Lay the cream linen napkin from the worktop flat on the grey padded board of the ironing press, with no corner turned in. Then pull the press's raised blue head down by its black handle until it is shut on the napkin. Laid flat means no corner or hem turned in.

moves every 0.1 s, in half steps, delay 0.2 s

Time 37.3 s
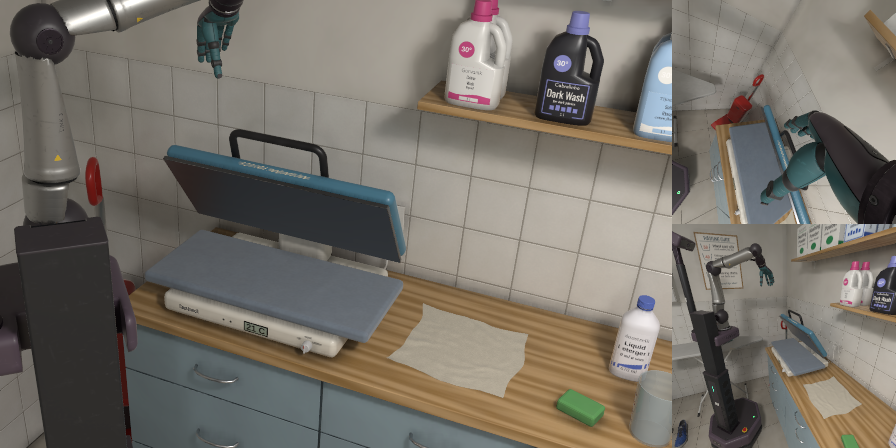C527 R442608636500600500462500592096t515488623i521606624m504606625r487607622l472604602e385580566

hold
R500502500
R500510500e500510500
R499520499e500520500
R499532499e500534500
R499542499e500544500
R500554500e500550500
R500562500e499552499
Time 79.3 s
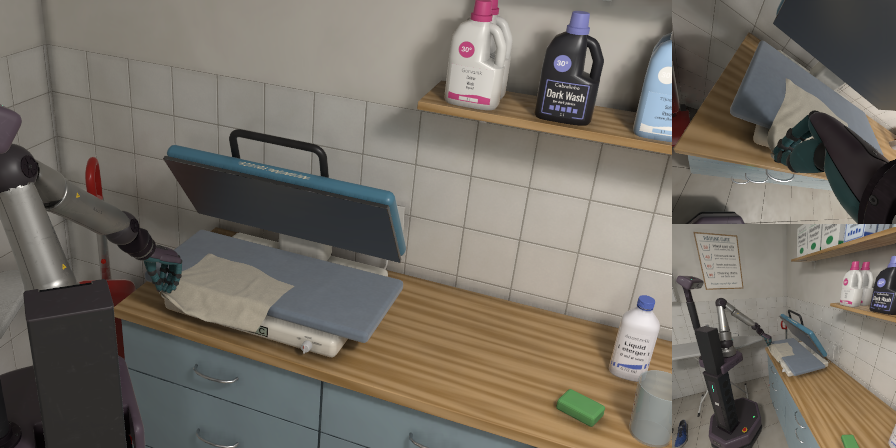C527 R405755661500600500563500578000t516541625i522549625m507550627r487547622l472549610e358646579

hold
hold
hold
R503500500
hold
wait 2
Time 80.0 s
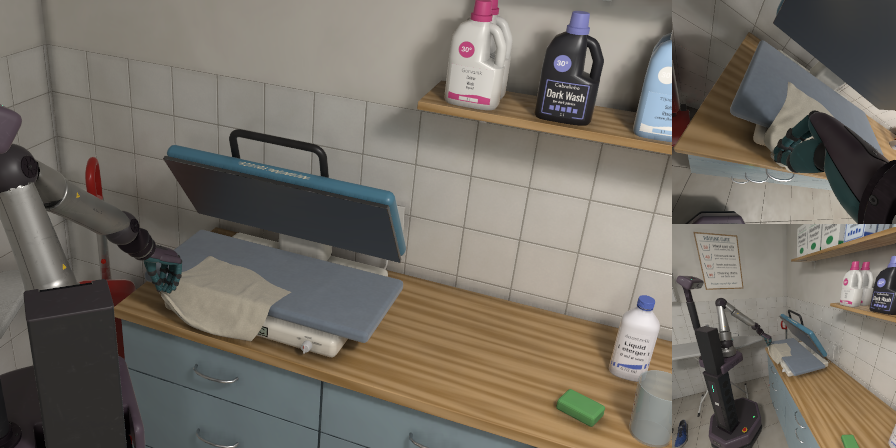C527 R405755660500600500563500578000t516541625i522549625m507550627r487547622l472549610e358646578

R501500499t504534483i498486493m498488493r500501500l500501500
Rt501516494i499501500m497502499r498515504l497509502
Rt499477503i502532505m497530503r497536505l495532502
Rt499455500i501547502m498554500r500550501l498546496
Rt499442497i500551497m499548498r500541498l500542492
Rt500461495i499530495m500527496r503523496l503523493
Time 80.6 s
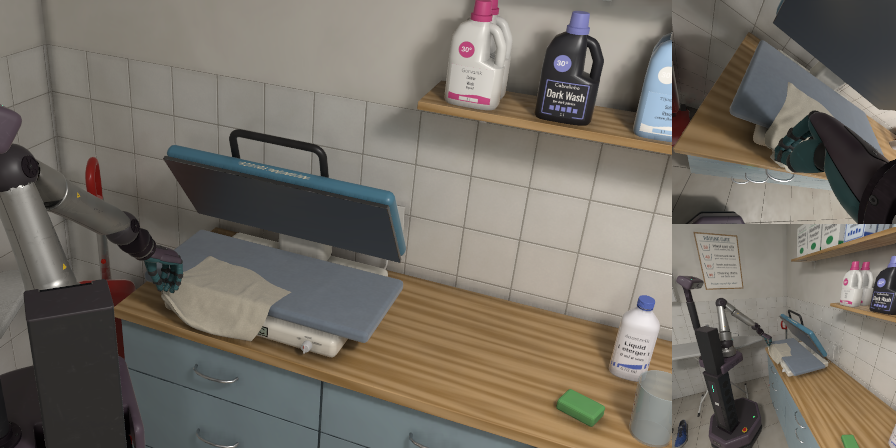C527 R405755661500600500563500578000t516543625i521556627m505556628r485561626l469559612e358646579

Rt500483496i500515496m499511496r502513496l503513494
hold
Rm500503499
hold
hold
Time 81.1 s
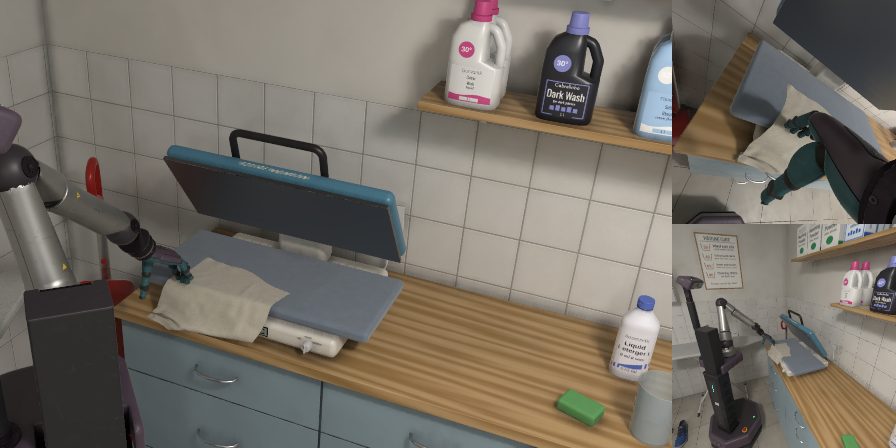C527 R405755661500600500563500578096t515488623i521606624m504605625r487605622l471603603e358646579

hold
Re519494497
hold
Re534490493
hold
Re536492492
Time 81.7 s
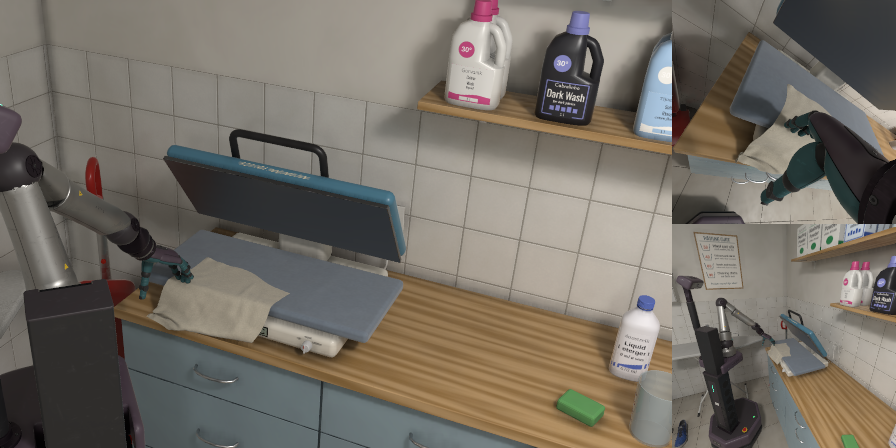C527 R405755661500600500563500578096t515488623i521606624m504606625r487607621l472604602e360646578

hold
Re536492492
Re536492492
Re537494494
Re534496493
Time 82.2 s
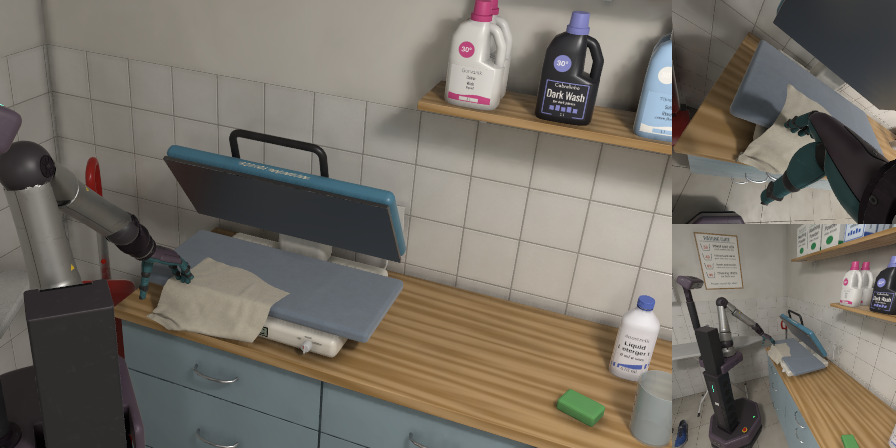C527 R405755661500600500563500578096t515488623i521606624m504606625r488607621l472604602e366644577

R501500499
Re527496494
hold
Re530496495
hold
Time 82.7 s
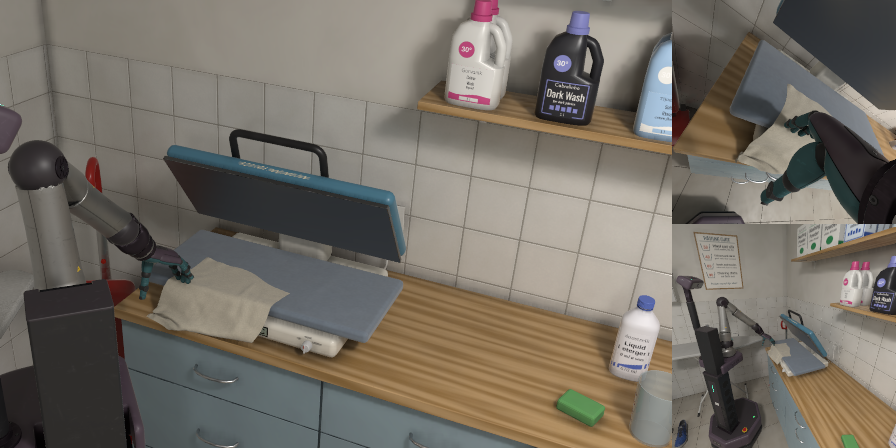C527 R405756661500600500563500578096t515488623i521606624m504606625r488607621l472604602e372643576

Re527498494
hold
Re523498496
hold
Re521498497
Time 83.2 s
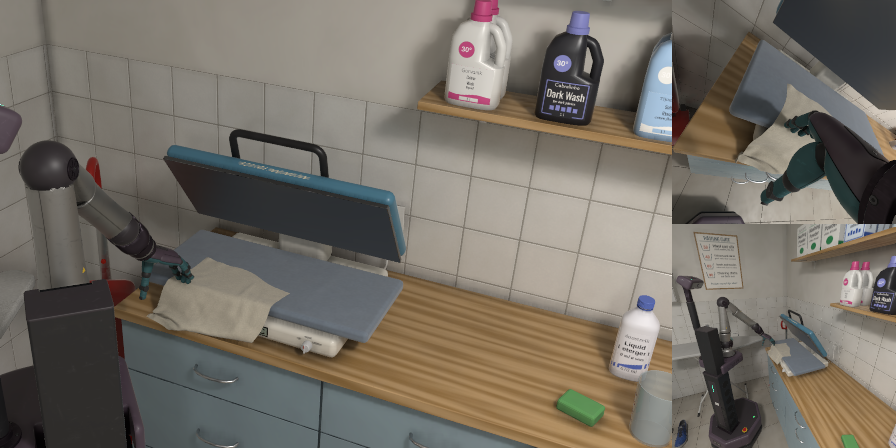C527 R406756660500600500563500578096t515488623i521606624m504606625r488607621l472604602e377642575

hold
Re519500497
hold
Re519500497
hold
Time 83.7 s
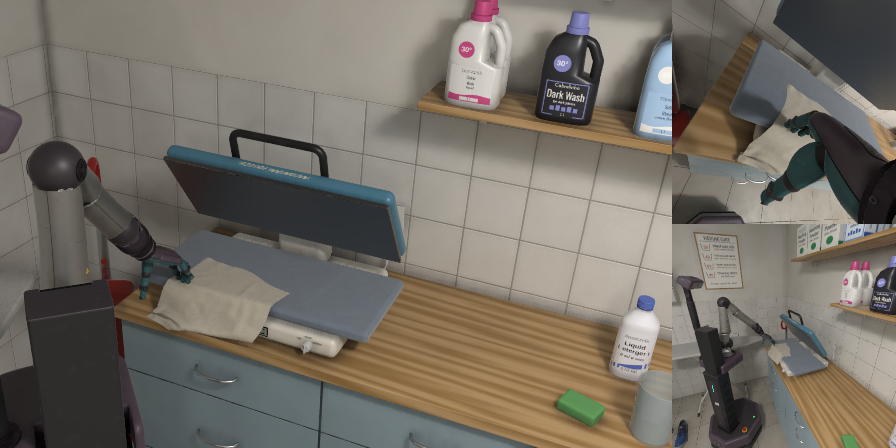C527 R405755661500600500563500578096t515488623i521606624m504606625r488607621l472604602e381642574

R501498499
R501496499
R500494500
R500492500
R501488499
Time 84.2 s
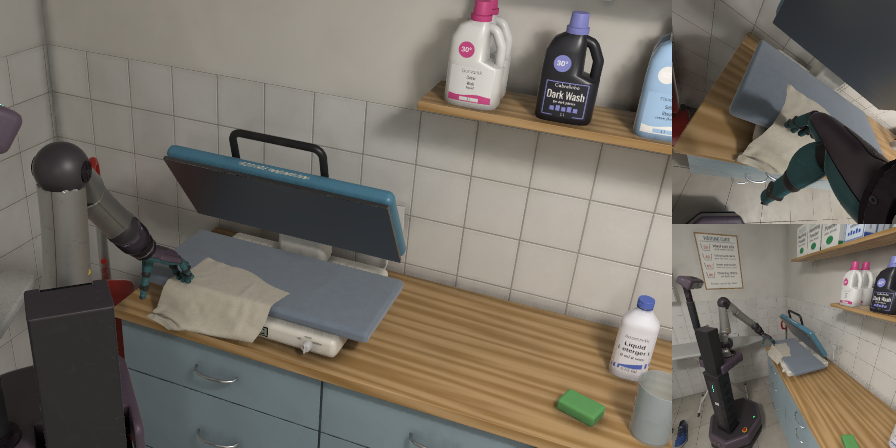C527 R406755660500600500563500578096t515488623i521606624m504606625r488607621l472604602e383642574

R503478497499494499500
R506464495497484497500
R512456495496474496500
R516456494495466491500
R523462496495460488500
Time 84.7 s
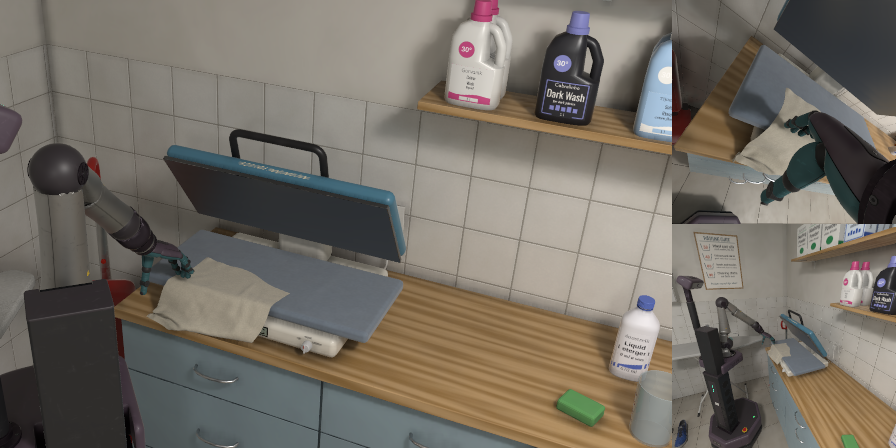C527 R406751660501600499558500581096t515488623i521606624m504606625r488607621l472604602e383642571

R529474496494458484500
R536482498493458483500
R540488502494458481500
R544488504495458480500
R547490504494458478500
